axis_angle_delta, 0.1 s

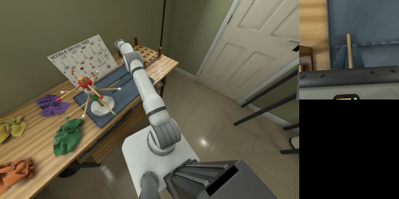R 699 -100 56, -49 -19 -85, -36 93 0, 16. Base. Camera -14 117 673, 48 -26 -84, -47 -88 0

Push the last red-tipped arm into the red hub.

position: 0.0 0.0 -0.4
base: 0.0 0.0 0.0
